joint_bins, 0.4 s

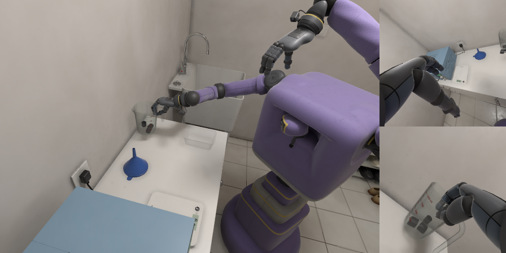R joints 47 53 -34 98 3 -79 67, 613 -488 175, 37 -32 -87, 64 -59 49, 0, tips 17 33 105, 26 47 106, 7 47 106. L joints 145 -2 -77 63 -84 106 -112, 411 -50 555, 0 0 -100, -100 0 0, 83, tips 17 11 104, 26 -92 107, 7 -92 107. Torso joints 345. Camera 965 315 775, -45 -65 -61, -85 52 8

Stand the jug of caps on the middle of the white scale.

130 127 129 150 137 123 117 0 128 128 128 128 128 128 128 128 128 128 128 128 128 128 128 128 255 128 128 128 128 128 128 128 128 128 128
